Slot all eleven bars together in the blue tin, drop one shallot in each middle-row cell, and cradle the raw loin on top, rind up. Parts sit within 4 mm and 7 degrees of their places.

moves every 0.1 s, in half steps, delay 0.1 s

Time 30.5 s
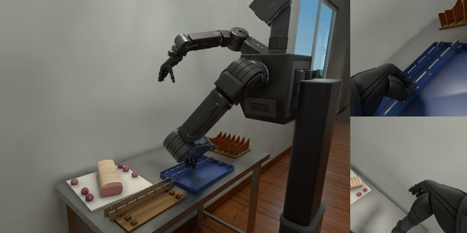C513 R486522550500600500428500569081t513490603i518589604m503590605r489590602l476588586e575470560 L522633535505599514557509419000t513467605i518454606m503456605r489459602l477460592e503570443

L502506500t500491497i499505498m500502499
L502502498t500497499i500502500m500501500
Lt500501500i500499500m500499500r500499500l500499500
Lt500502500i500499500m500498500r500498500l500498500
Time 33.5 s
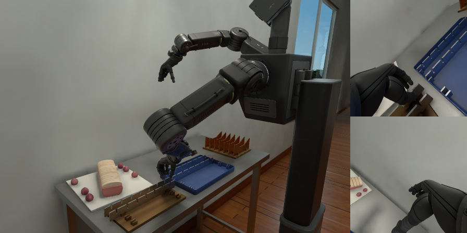C513 R486522550500600500428500569081t513490603i518589604m503590605r489590602l476588586e575470560 L488623490498599511559510420017t513475605i518446606m503446606r489446602l477444592e491542404

L427496398497500506500
L427498400
L431500402496498504500
L434502409
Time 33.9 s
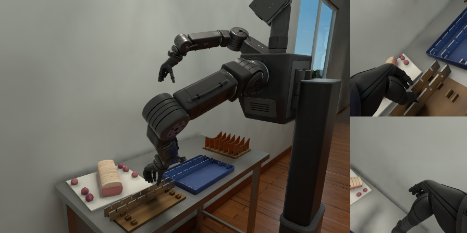C513 R486522550500600500428500569081t513490603i518589604m503590605r489590602l476588586e575470560 L475623473495599509559510420017t513475605i518446606m503446606r489446602l477444592e492531395

L447504426
L463508447
L481506471
hold
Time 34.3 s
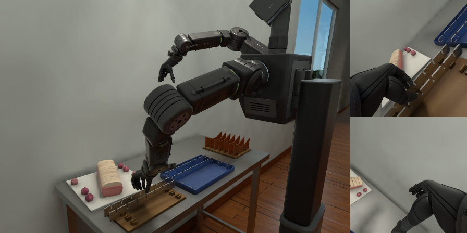C513 R486522550500600500428500569081t513490603i518589604m503590605r489590602l476588586e575470560 L467624463494599508559510420017t513475605i518446606m503446606r489446602l477444592e494527391

hold
hold
hold
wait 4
L502514498
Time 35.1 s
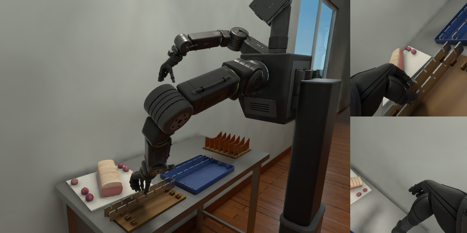C513 R486522550500600500428500569081t513490603i518589604m503590605r489590602l476588586e575470560 L467624462494599508559510420017t513475605i518446606m503446606r489446602l477444592e494527391

L502528498
L504540498
L502538498
L504528498
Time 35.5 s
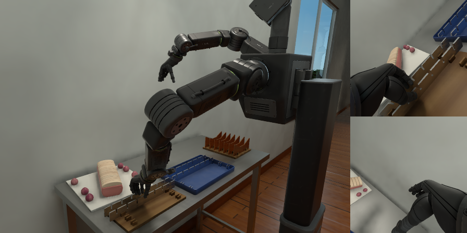C513 R486522550500600500428500569081t513490603i518589604m503590605r489590602l476588586e575470560 L467630462494599508559510420017t513475605i518446606m503446606r489446602l477444592e494531393

hold
hold
Lt499496500i500506500m500503500r500503500l500503500
Lt499494500i500508500m500506500r500505500l500505500
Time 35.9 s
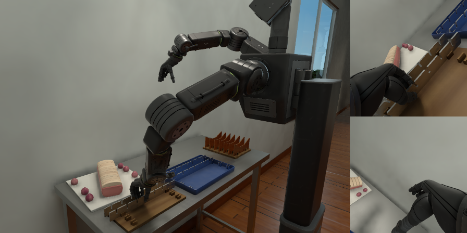C513 R486522550500600500428500569081t513490603i518589604m503590605r489590602l476588586e575470560 L467632462494599508559510420016t513475605i518446606m503446606r489446602l477444592e494533393

Lt500494500i500508499r500505500
Lt500494500i500509499m500506500r500505500l500505500
Lt500494499m500506499r500505500l500505500
Lt500499499i500502499m500506499r500505500l500505500
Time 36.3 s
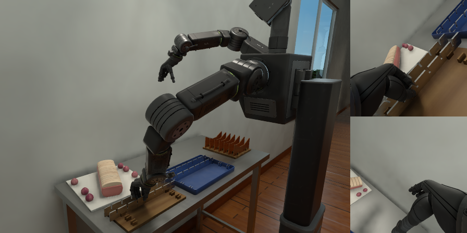C513 R486522550500600500428500569081t513490603i518589604m503590605r489590602l476588586e575470560 L467632462494599508559510420002t513469605i518454607m503454606r489453602l476451592e494533393

Lt500495498i499505498m500501499r500508500l500508500
Lt501491497i499507497m500500499
L502496500t501486495m500500499
L502482500l501502500
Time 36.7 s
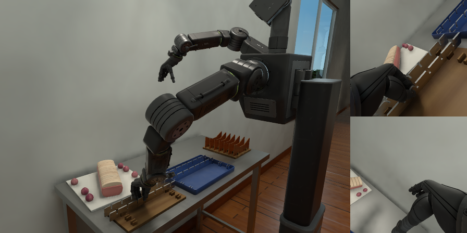C513 R486522550500600500428500569081t513490603i518589604m503590605r489590602l476588586e575470560 L467632462494599508559510420001t513470605i518457606m503456604r489460602l476458592e494533393

L502464500t501487496
L504442500t501488496
L504428500r501502499
L504430500
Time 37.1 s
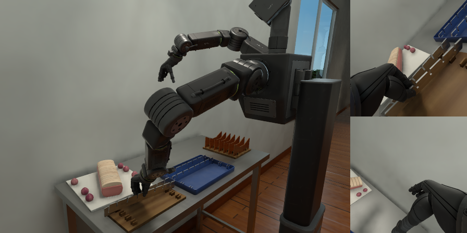C513 R486522550500600500428500569081t513490603i518589604m503590605r489590602l476588586e575470560 L467624462494599508559510420000t513469605i518457606m503456604r489460603l477459592e494527391

L504440500
L502462500
hold
hold
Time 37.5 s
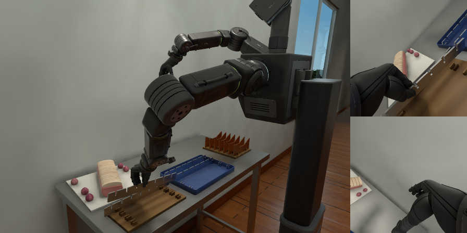C513 R486522550500600500428500569081t513490603i518589604m503590605r489590602l476588586e575470560 L467616462494599508559510420000t513469605i518457606m503456604r490460603l477459592e494521389

hold
L504498500
hold
hold
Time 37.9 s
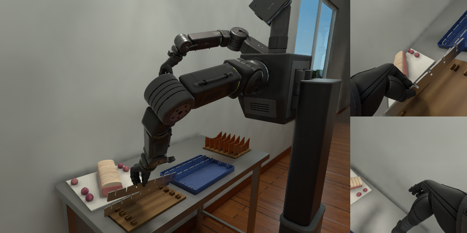C513 R486522550500600500428500569081t513490603i518589604m503590605r489590602l476588586e575470560 L467616462494599508559510420000t513469605i518457606m503456604r490460603l477459592e494521389

L519498516
L539500535
L563502561
L583502577500500498500
L594502590e486560541
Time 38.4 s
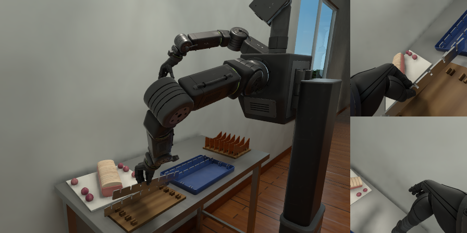C513 R486522550500600500428500569081t513490603i518589604m503590605r489590602l476588586e575470560 L473617469494599508559510420000t513469605i518457606m503456604r490460603l477459592e493526392

L598502594498498496500
L599502596498498496500
L601502596497498494500
L601502596499498492500
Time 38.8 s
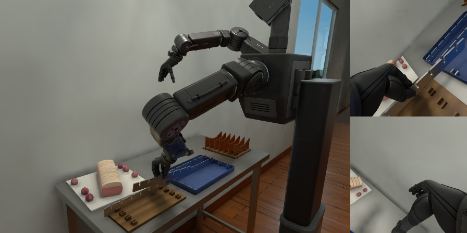C513 R486522550500600500428500569081t513490603i518589604m503590605r489590602l476588586e575470560 L489618485496600507560508421000t513469605i518457606m503456604r490460603l477459592e491539401

L601504596499498492500e501586584
L601502596499498492500e506584594
L601502596497498494500e515584601
L599502596497498494500e525582604
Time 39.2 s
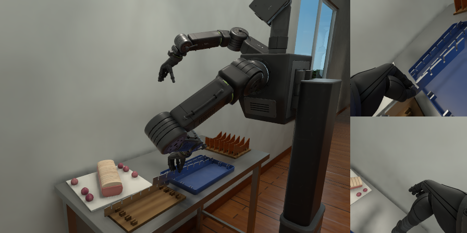C513 R486522550500600500428500569081t513490603i518589604m503590605r489590602l476588586e575470560 L506619501500600506562505421000t513469605i518457606m503456604r490460603l477459592e492553416

L601504596i500504498e533576608
L596506592500500496500e539568607
L592508586e545558600
L574510568500500498500e541546581
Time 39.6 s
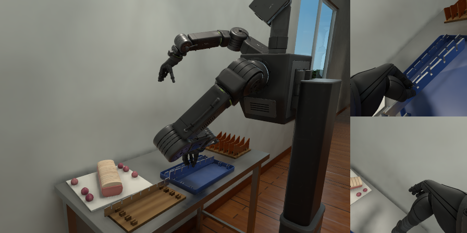C513 R486522550500600500428500569081t513490603i518589604m503590605r489590602l476588586e575470560 L523620517503600505562502422000t513469605i518457606m503456604r490460603l477459592e499566434

L554510549e533532559
L532508527e519518534
hold
hold
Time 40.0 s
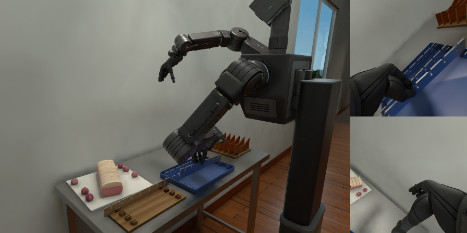C513 R486522550500600500428500569081t513490603i518589604m503590605r489590602l476588586e575470560 L532622526503600505562501422000t513469605i518457606m503456604r490460603l477459592e503570442

hold
hold
hold
hold
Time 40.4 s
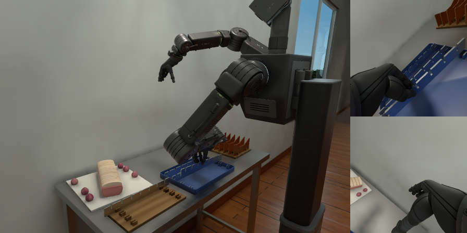C513 R486522550500600500428500569081t513490603i518589604m503590605r489590602l476588586e575470560 L532622526504600505562502422000t513469605i518457606m503456604r490460603l477459592e503570442

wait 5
L502504500500498498500
L502510500
L500514500500496498500
L500516498
L502522498
